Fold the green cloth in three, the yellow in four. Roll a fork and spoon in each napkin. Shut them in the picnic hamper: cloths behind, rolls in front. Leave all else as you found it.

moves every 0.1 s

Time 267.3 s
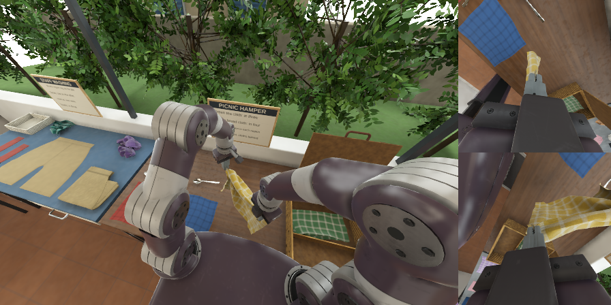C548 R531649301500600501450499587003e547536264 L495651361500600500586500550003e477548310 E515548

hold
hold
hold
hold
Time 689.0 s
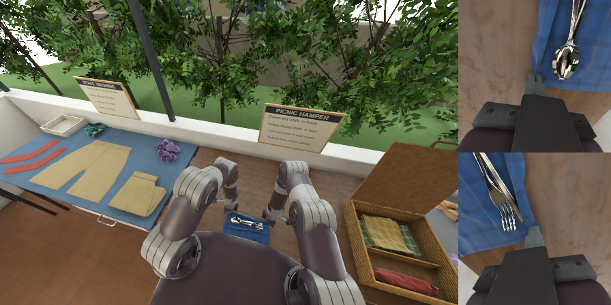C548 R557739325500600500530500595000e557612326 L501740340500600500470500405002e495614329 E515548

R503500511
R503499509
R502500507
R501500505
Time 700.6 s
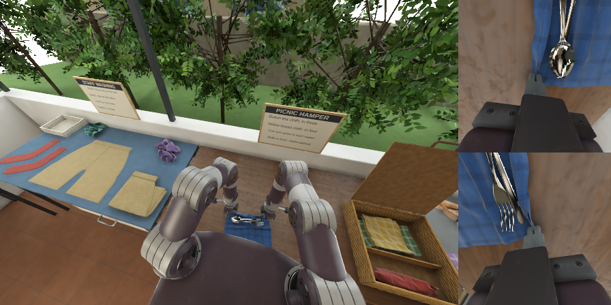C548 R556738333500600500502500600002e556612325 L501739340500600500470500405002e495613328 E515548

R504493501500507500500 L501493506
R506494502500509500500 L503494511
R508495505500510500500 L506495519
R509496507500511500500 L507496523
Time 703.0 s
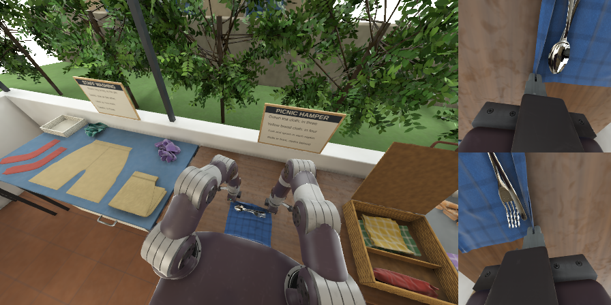C548 R563735340500600500530500595002e561610325 L506736357500600500470500405002e494614332 E515548

R500499498501500499500
R500497498 L499498498501500500500
R500495498502500499500 L498495498502500499500
R500492497504500500500 L498491497504500498500
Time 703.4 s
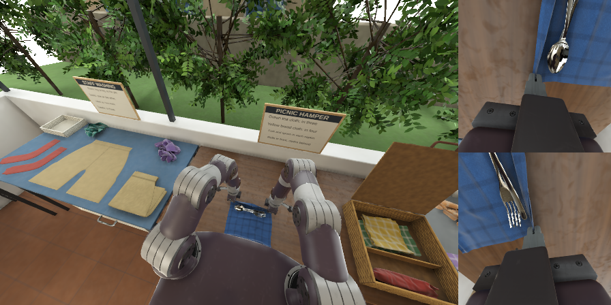C548 R562734340500600502530498595002e561609325 L506735357501600502470502405002e494613332 E515548

R500488495507500499500 L498489495506500497500
R500486492510500499500 L497487492509500496500
R499485490512500498500 L496486490511500495500
R497486486513500498500 L495486486512500494500
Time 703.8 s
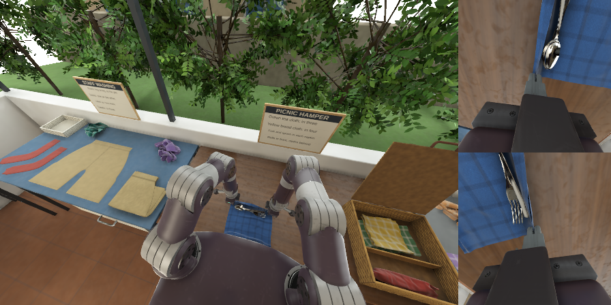C548 R562728337501599517530483594002e560603324 L505730354508599515471517406002e492607329 E515548

R497487483514500498500 L494488483513500493500
R496491482515500498500 L493491482513500493500
R496495482514500499500 L493495482512500493500
R497497484511499499500 L494497485510500495500
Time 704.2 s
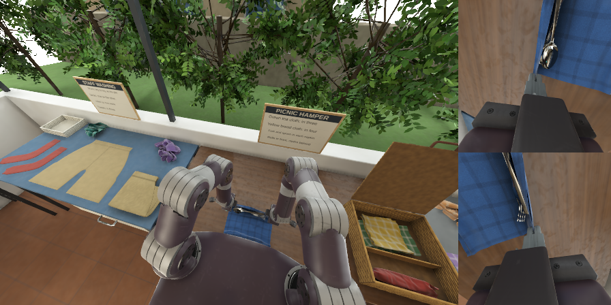C548 R560725331502593536530465589002e559604323 L503727348518593532473536411002e490604324 E515548

R497497487509499499500 L495498487508500496500
R498498490507500499500 L496498490505500497500
R499498492 L496499493504500498500
R500499495502500499500 L497499496
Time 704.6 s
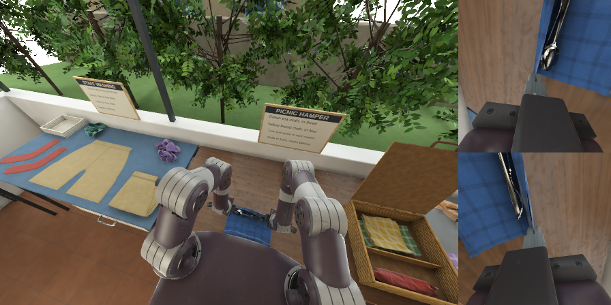C548 R559725328503590543529458586002e558607323 L502727345521590538474543413002e490605321 E515548

hold
hold
hold
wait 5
R500499496501500500500 L498500497501499500500
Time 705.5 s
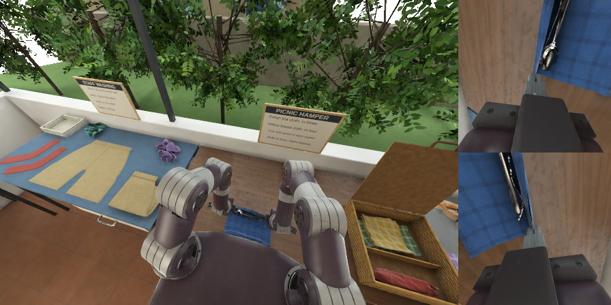C548 R559725328503590544529457586002e558608323 L502726344522590539475543414002e490605321 E515548

R500500495502500500500 L497501495502499499500
R500502493503500500500e501504499 L496502493503500498500e505506509
R499503491504500500500e499512495 L496503491504500498500
R498505489506500499500 L495505489505500497500
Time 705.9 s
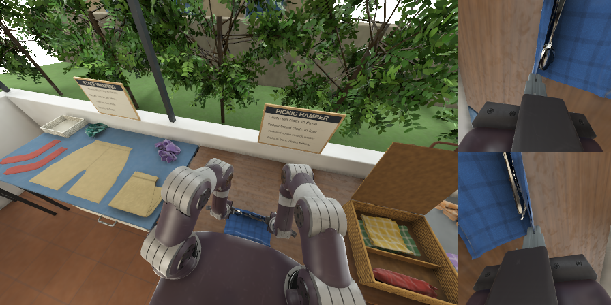C548 R558726325503588548529453583002e558611321 L502728342524587542476548416002e491608323 E515548

R498506487507500499500 L495506487506499497500
R497507486508500500500 L494507487506499496500
R497509486508500500500 L494510487507500496500
R498511487507500500500 L494512488506500496500
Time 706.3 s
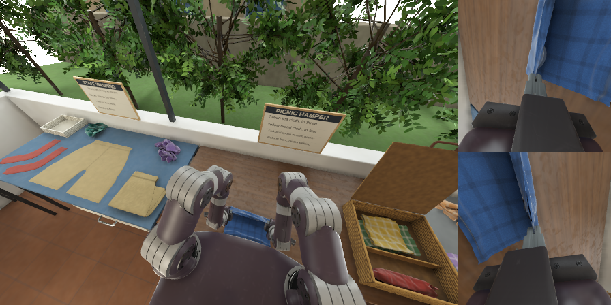C548 R557730321502582557529445578002e556621320 L500732337529582550479556420002e490615321 E515548

R498511489506500499500 L495511490505499497500
R499510490504500500500 L495510491
R499509492502500500500 L496508493502500500500
R500506494 L497506495501500500500
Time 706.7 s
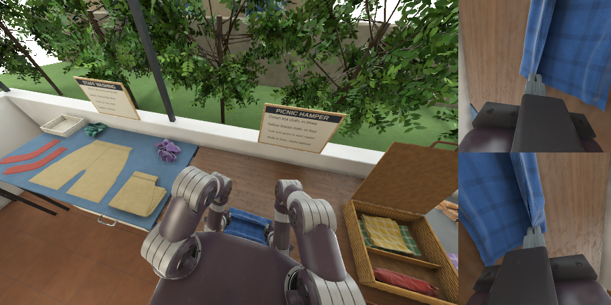C548 R556734318502579561529441575002e555630317 L499736335532579553480560422002e490622319 E515548

R500504495 L497504496
hold
L497500498
hold
hold
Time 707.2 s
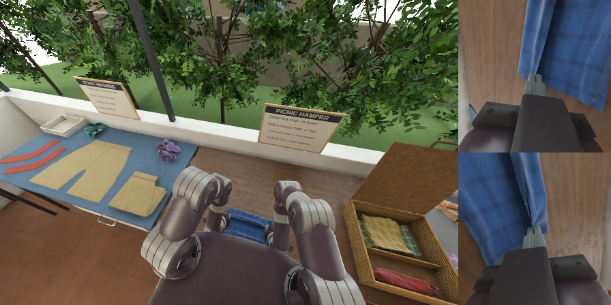C548 R556735318502579561529441575002e555631317 L499737334532579553480560422002e490624319 E515548

hold
hold
hold
R501499498
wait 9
R501499498500500500510 L497499498501499500510
R501499498500500500505 L497499498501499500506
hold
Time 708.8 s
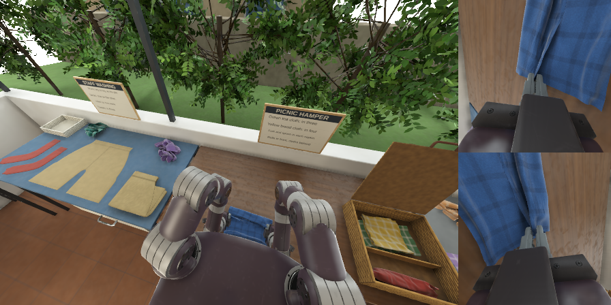C548 R556735317502579561529441575005e556631317 L499737334532578553481560423006e490624318 E515548

hold
R499499499501500500516 L500499499500500500515
R499496497500500500500 L499497497499500501500
R498492495498500500505 L498493495498500501510
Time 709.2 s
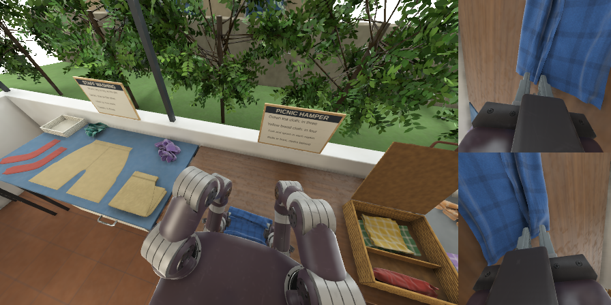C548 R556734317502579561529441575024e556631317 L498736333531579553480559422024e490624318 E515548

R498490494497500500500 L498490493498500501500
R498490493 L498489493498500501500
R498492495499500500500 L499492495
hold
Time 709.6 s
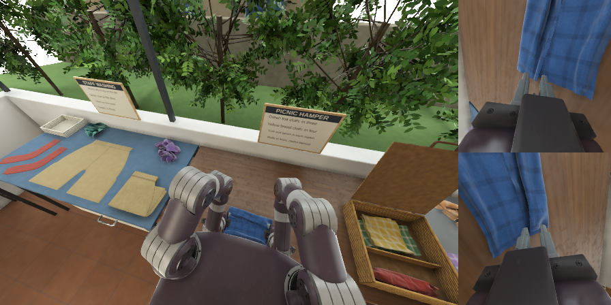C548 R555731315502581559529443577024e554627318 L498732331530581551480557421024e491619318 E515548

hold
hold
hold
R500498497498500501500 L500497497498500500500
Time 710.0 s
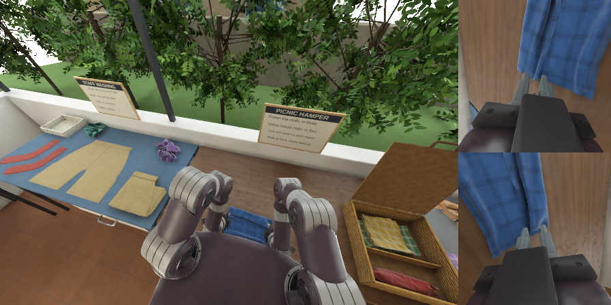C548 R555731315502581559529444577024e554627318 L498732331530581551480557420024e491619318 E515548

R500496495496500501500 L499495495496500501500
R499493493493500500500 L499493492494500503500
R498491490491500500500 L498492487491501505500
R497491486487500501500 L498491483488501506500
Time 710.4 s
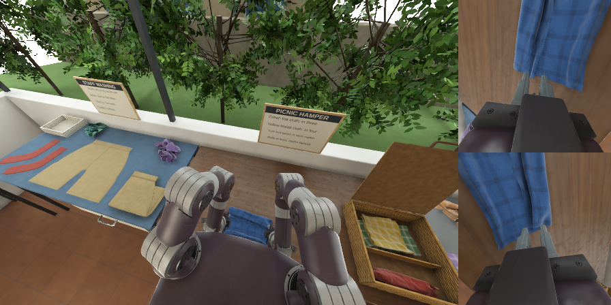C548 R555728311501587549530453583024e554621319 L497730327526587541477547415024e492613319 E515548

R497493483484500501504 L497492479486501508504
R497496480481500501500 L497495475484500510500
R497499479480500501500 L497499472483500511500
R497501478480500500500 L497501472484500511500
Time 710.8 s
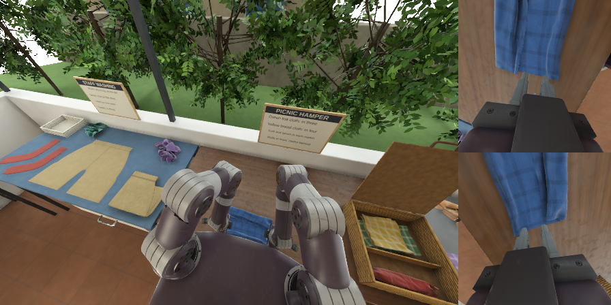C548 R554727303500597524530477593028e553611321 L496728317513597520472523407028e497605317 E515548

R497501479482500500500 L497501473485500510500
R497501482485500500500 L497501476487500508500
R498501485488500501500 L497501480489500507500
R498500489491500501500 L499501485493500505500
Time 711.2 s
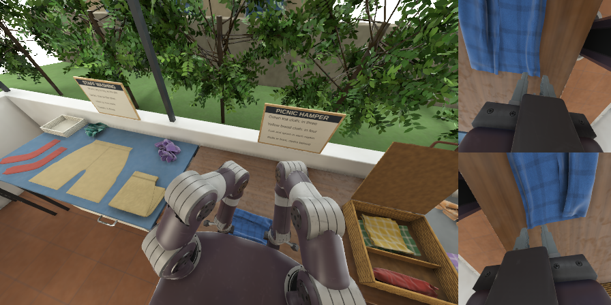C548 R553727296500600504530496595028e552607322 L495729308502600503470504405028e503603315 E515548

R499500493494500500500 L499500490495500503500
R499500497497500500500
L499500498
R499499499
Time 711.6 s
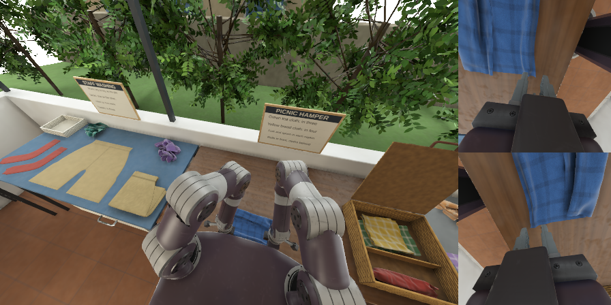C548 R553727295500600500530500596028e552607322 L495729306500600500470500404028e504603315 E515548

hold
L500499499
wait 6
R499505500 L501505502
R499512501 L501511506
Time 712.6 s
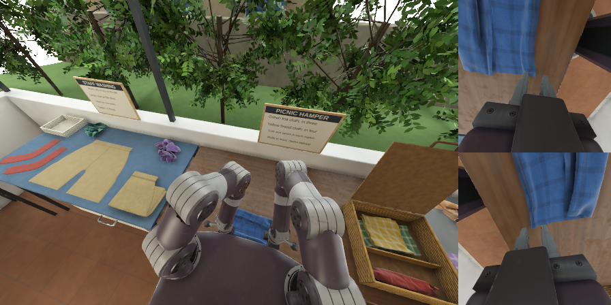C548 R552728295500600500530500596028e552607322 L495730307500600500470500404028e504603315 E515548

R498519502 L502518508
R498522503500500500496 L502522509
R499519502 L501520506
R500514501 L500514502500500500497
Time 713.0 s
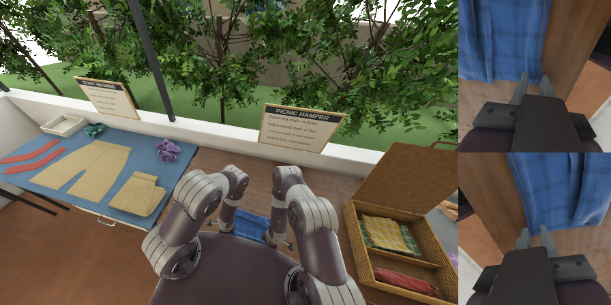C548 R552737296500600500530500596024e551615322 L496738310500600500470500404028e503612318 E515548

R500508499 L500508500
R499504499 L500504499500500500496
hold
hold
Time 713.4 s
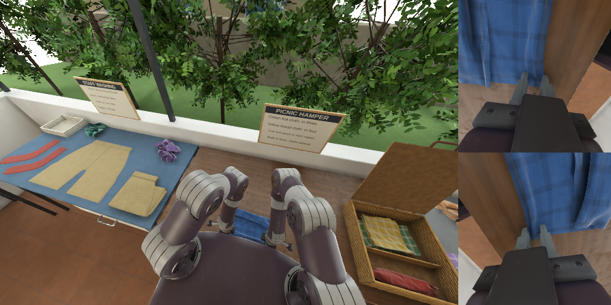C548 R552739297500600500530500596024e551618322 L496740310500600500470500404028e503614318 E515548

R500500500
hold
hold
hold
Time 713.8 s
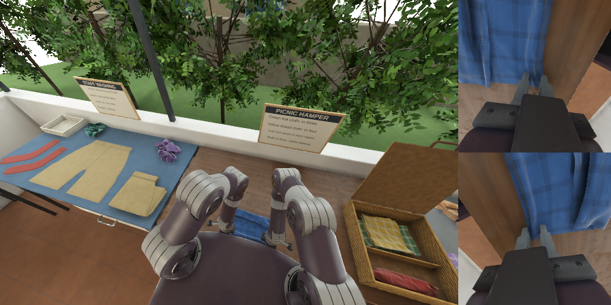C548 R552739297500600500530500596024e551618322 L496740310500600500470500404024e503614318 E515548

hold
hold
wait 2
L500502499
L500503500
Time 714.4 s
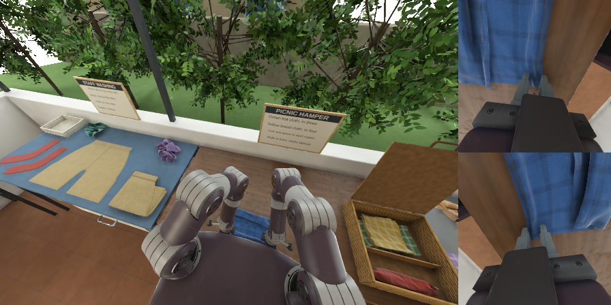C548 R552739297500600500530500596024e551618322 L496740310500600500470500404024e503614318 E515548

hold
hold
L500500500
hold
